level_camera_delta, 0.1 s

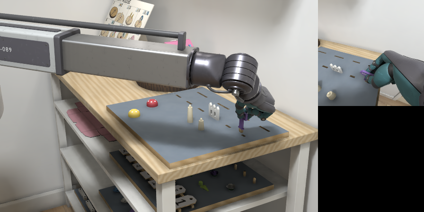R 208 425 1034, -24 83 51, 90 0 43, 1, tips 15 38 122, 23 55 121, 7 54 124, -8 28 66, -17 31 57. Base. Camera 505, -1 36 93, 100 3 0

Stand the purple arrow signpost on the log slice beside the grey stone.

R475488535500499500499t502519492i499493498m498490494r500500498l500500500 B500500500
